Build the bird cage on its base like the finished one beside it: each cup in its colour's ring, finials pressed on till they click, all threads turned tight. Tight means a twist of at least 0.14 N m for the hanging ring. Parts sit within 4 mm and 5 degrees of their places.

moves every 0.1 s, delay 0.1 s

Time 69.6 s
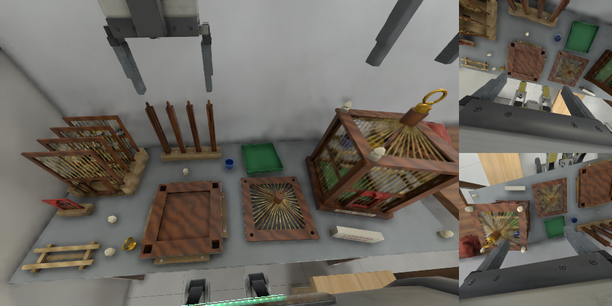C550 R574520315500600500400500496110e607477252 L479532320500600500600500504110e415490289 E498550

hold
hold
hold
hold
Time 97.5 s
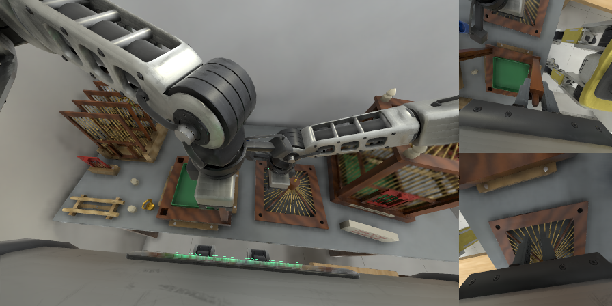C555 R534623304500600500509500600020e597536292 L496577279500600500491500400021e432507310 E504555

L500505500
L500505500
hold
L500500500
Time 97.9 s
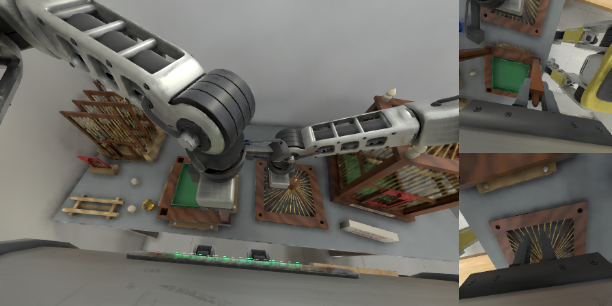C555 R534623304500600500509500600020e597536292 L496579279500600500491500400021e433508310 E504555

hold
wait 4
L500500500500500500520
hold
hold
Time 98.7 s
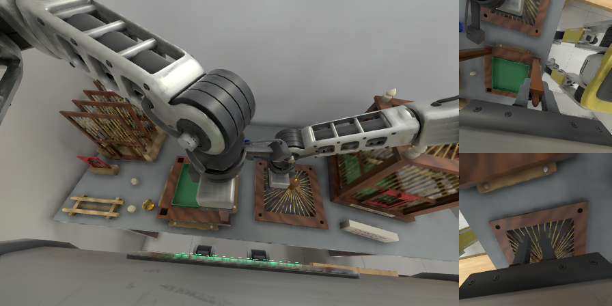C555 R534623304500600500509500600020e597536292 L496579279500600500491500400023e433508310 E504555

hold
L500497500
L500482500
L500467501500499499500
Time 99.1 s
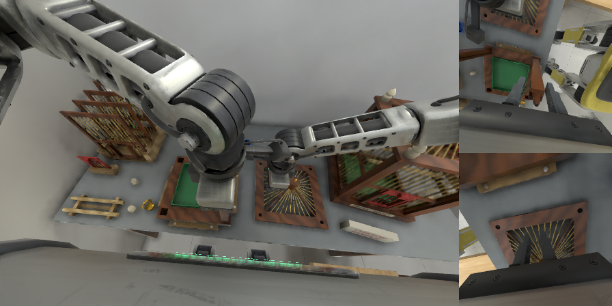C555 R534623304500600500509500600020e597536292 L496577279500600500491500400041e432507310 E504555

L500459504500497499500
L501459510500494499500
L503466525500488498500e484487492
L504475541500482496500e482494493
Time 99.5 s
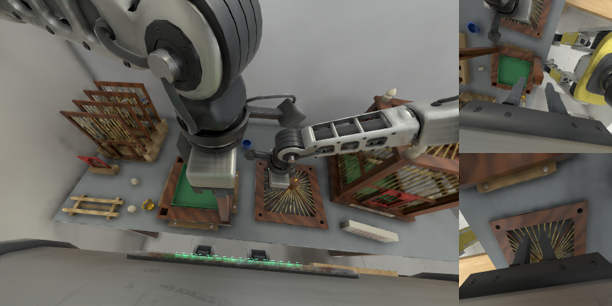C555 R534623304500600500509500600020e597536292 L496562281501600500496500400041e428501307 E504555

L505483554500476495500e483500495
L505490561501472494500e488503497
L506495563503470494500e493503499
L506498564504468494500e499503501
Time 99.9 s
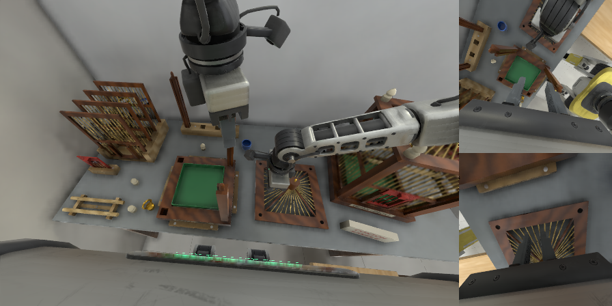C555 R534623304500600500509500600020e597536292 L498554303508600502530499405041e421500305 E504555

L506501564505467494500e504504503
L506504565505466494500e509503504
L505506565506466495500
L505509565507467496500
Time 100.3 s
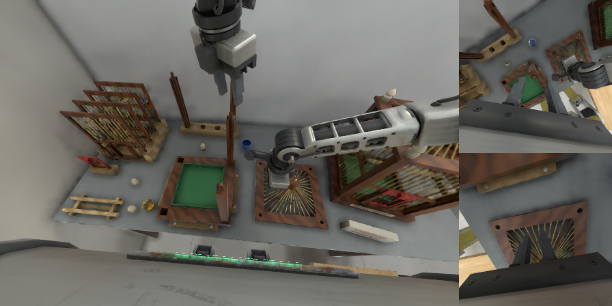C555 R534623304500600500509500600020e597536292 L500554331513598513571500430041e423502306 E504555

L505513563507469497500
L504517562507471497500
L503523558507475498500
L503529550506479499500
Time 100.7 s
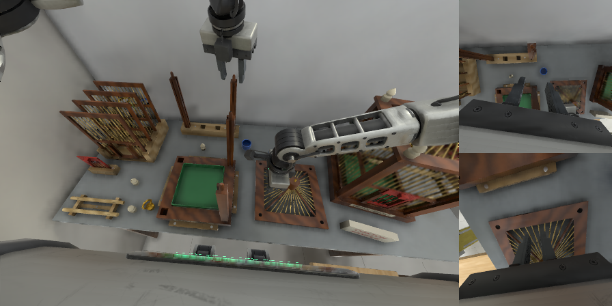C555 R534623304500600500509500600020e597536292 L502558358509596527595500470041e433505309 E504555

L503534535504487499500
L503537522502494500500
L502535514
L502528510
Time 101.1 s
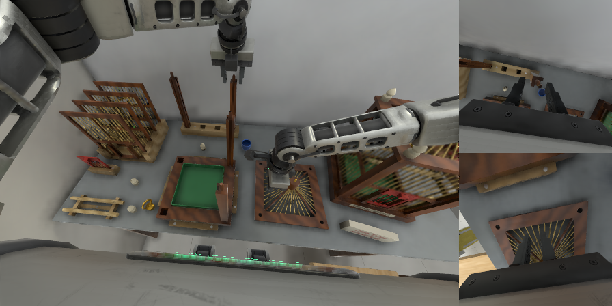C555 R534623304500600500509500600020e597536292 L502572375503594533600500491041e444514312 E504555

L502518506
L501508502
L501502500
hold
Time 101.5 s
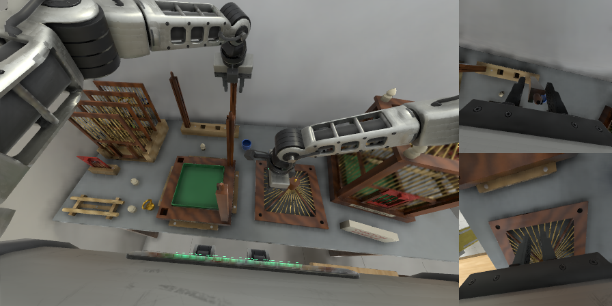C555 R534623304500600500509500600020e597536292 L503581378503594534600500491041e447519313 E504555

hold
L500500500500500500460
L500500500500500500460
L500500500500500500460
L500500500500500500490
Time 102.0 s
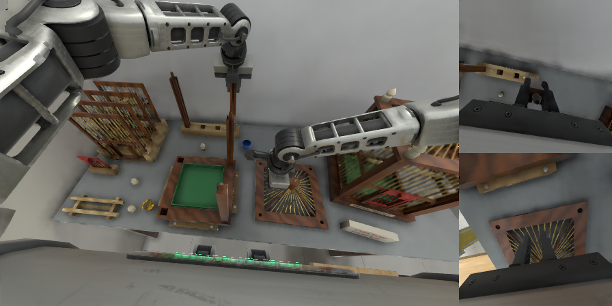C555 R534623304500600500509500600020e597536292 L503581378503594534600500491021e447519313 E504555

L500493500501500500490
L501480500501500500490
L501468500
L500463500
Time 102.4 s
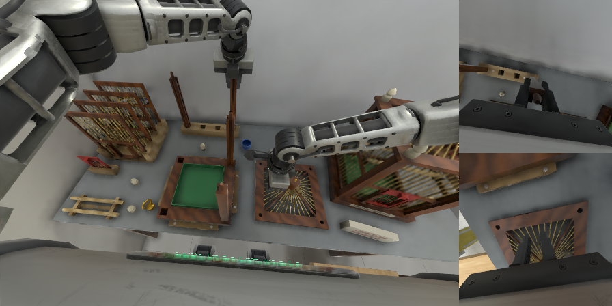C555 R534623304500600500509500600020e597536292 L503575378503594534600500491021e447517313 E504555

L495463496
L487464490
L474468480e464475492
L462476470
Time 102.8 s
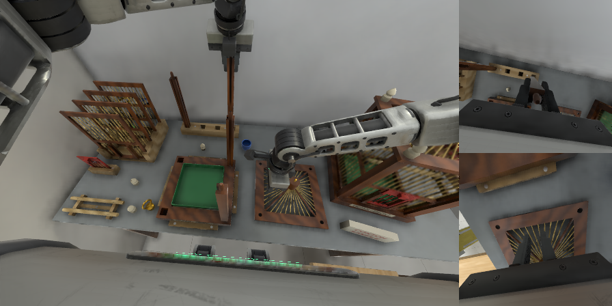C555 R534623304500600500509500600020e597536292 L499559374503594535600500491021e443509311 E504555

L453485463
L450493461
L450498460499500500500
L450504460
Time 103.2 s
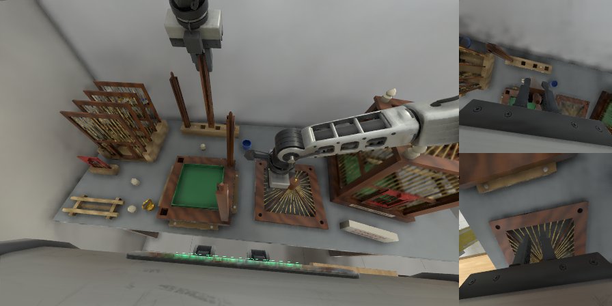C555 R534624304500600500509500600020e597536292 L477553357503594535600500491021e412502302 E504555

L450510461
L450516461
L457522466e458514466
L467529473e469516472
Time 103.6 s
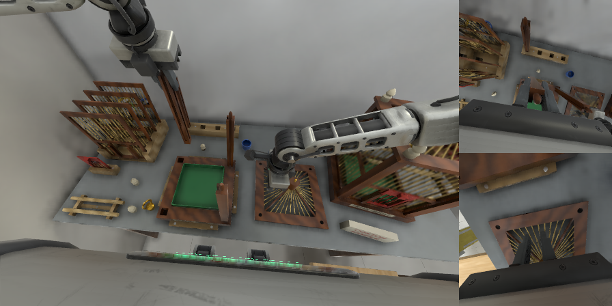C555 R534623304500600500509500600020e597536292 L458558342503594535600500491021e395505291 E504555

L479531483e481516483
L490529492e490513493
L497522498e496509499
L499514499e500505501
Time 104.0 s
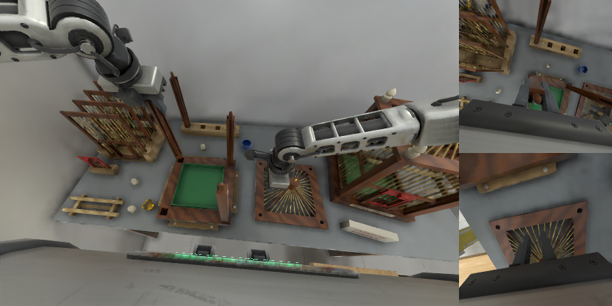C555 R534623304500600500509500600020e597536292 L451570336503594534600500491021e386512283 E504555

L500507500e499501500
L500503500
hold
hold
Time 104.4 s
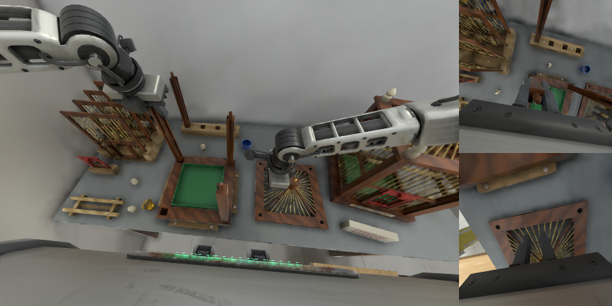C555 R534623304500600500509500600020e597536292 L450573336503594534600500491021e386513283 E504555

hold
L501501500
L501503500
L501505500499499500500
L501506500
L500506500500500500500
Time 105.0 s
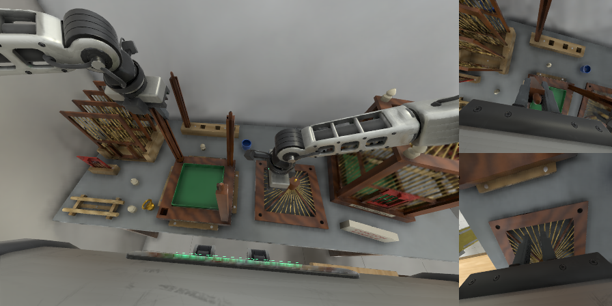C555 R534623304500600500509500600020e597536292 L451575336503594534600500492021e386513284 E504555

L500506500
L500506500
L500505500
L500505500
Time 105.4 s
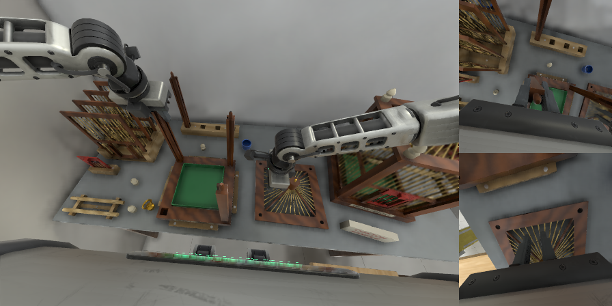C555 R534623304500600500509500600020e597536292 L451578336503594534600500492021e386514284 E504555

L500505500
L500506500
L500506500
L500504500
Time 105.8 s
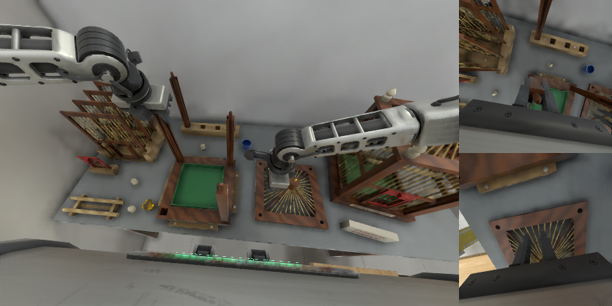C555 R534623304500600500509500600020e597536292 L451580336503594534600500492021e386515284 E504555

L500502500
hold
hold
L500500500
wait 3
L500501500500500500521
hold
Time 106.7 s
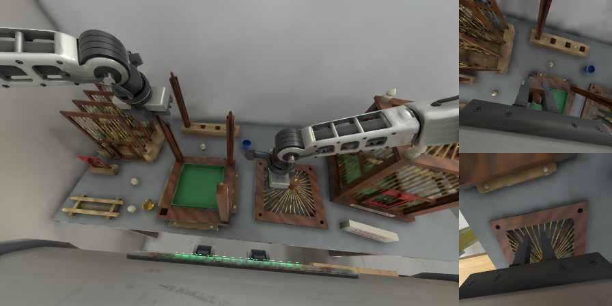C555 R534623304500600500509500600020e597536292 L451580336503594534600500492021e386515285 E504555

L500502500
hold
L500496498
L500481493
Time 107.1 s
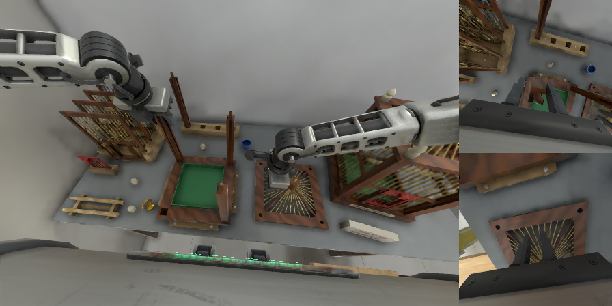C555 R534623304500600500509500600020e597536292 L451581336503594534600500492042e386516285 E504555

L499467489500499500500
L499460489500496500500
L501460496500491500500
L504464512499482500500
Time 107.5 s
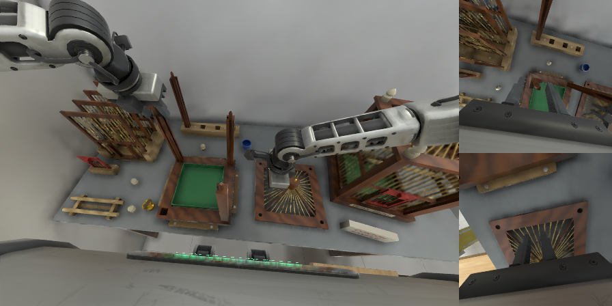C555 R534623304500600500509500600020e597536292 L450569332502594534600500494042e385512282 E504555

L506470528499475500500e528476523
L508477538500470500500
L508483541501467500500
L507490542500466500500
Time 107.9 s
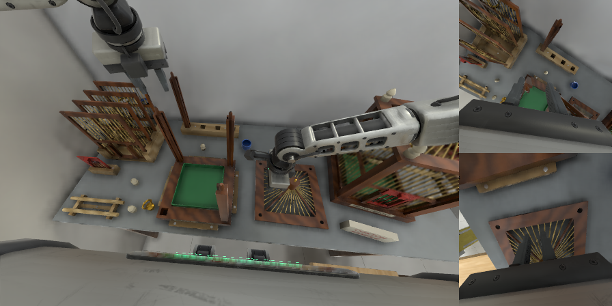C555 R534623304500600500509500600020e597536292 L453555342490594532596500529042e395503290 E504555

L506494541500466500500
L505499541501466500500
L504503540501466500500
L502510539500468500500
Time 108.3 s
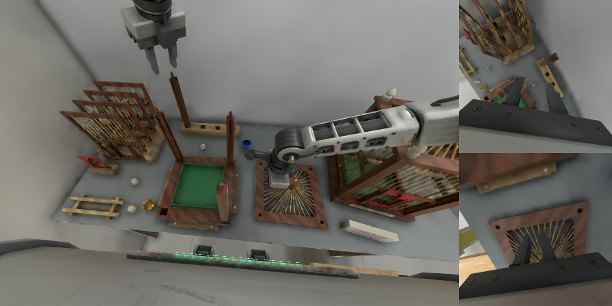C555 R534623304500600500509500600020e597536292 L456552360476594523569500573042e413500302 E504555

L500516537500470501500
L495527532501471501500
L490538526501472501500
L486542516501480500500
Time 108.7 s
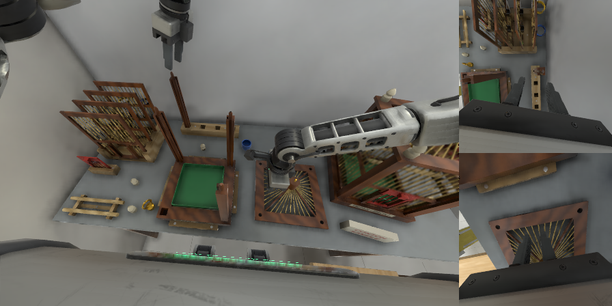C555 R534623304500600500509500600020e597536292 L456558375468594509528501596042e434507310 E504555

L486541507501491500500
L486536503
L489530502
L493520501500500500500
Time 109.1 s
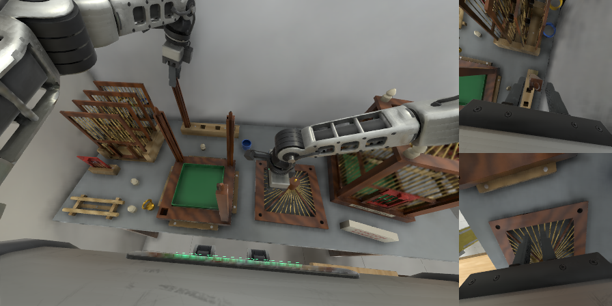C555 R534623304500600500509500600020e597536292 L450575380466594503509500600042e439518313 E504555

L496510500
L498503500
hold
hold
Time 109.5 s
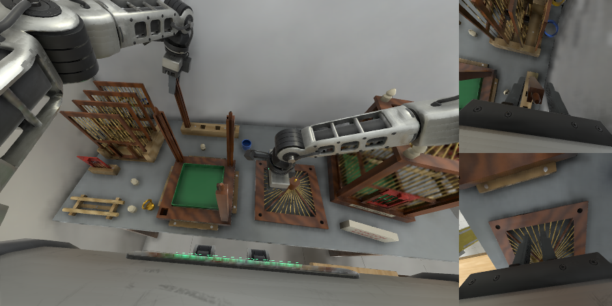C555 R534623304500600500509500600020e597536292 L448581380466594503509500600042e437521313 E504555

hold
L500500500500500500460
L500500500500500500460
L500500500500500500475
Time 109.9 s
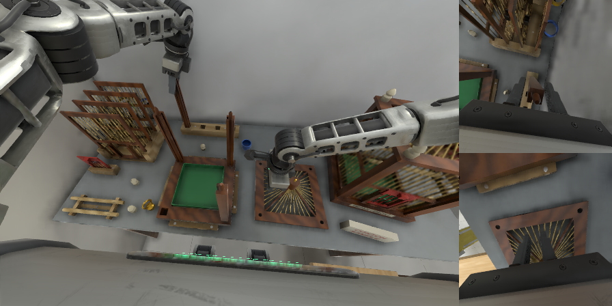C555 R534623304500600500509500600020e597536292 L448581380466594503509500600025e437521313 E504555

hold
L500496500
L500484500500500501500
L500472500
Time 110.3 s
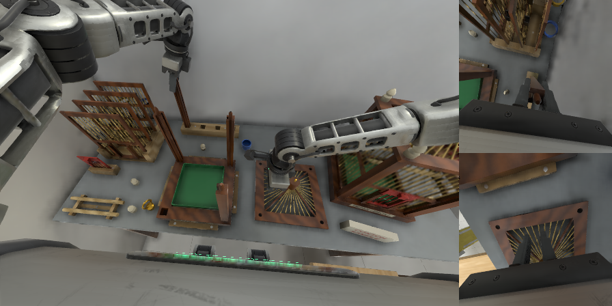C555 R534623304500600500509500600020e597536292 L448580380466594503509500600021e437521313 E504555

L500465500
L505464497500498500500
L520467489500493500500
L533472478500487500500
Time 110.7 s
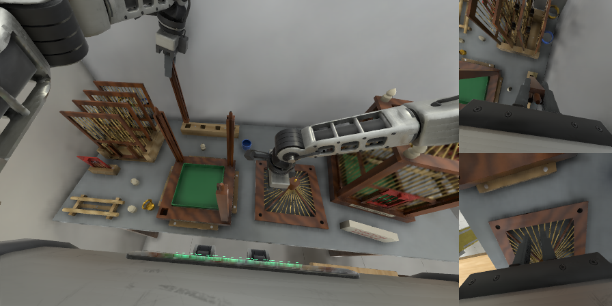C555 R534623304500600500509500600020e597536292 L450565379466594502506500600021e438514312 E504555

L534477463500483500500e497479495
L528482450500479500500e482477492
L519487441500476500500e474477490
L514491438500474500500e474474487
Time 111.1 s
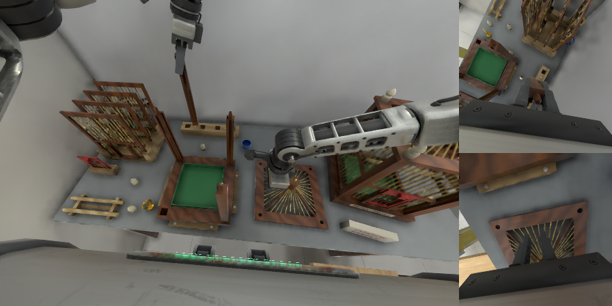C555 R534623304500600500509500600020e597536292 L463556361466594494479499598021e437506310 E504555

L508494436499473499500e474472484
L505497435499472499500e472478483
L501500435499471499500e469486484
L498502436499471500500e467490483
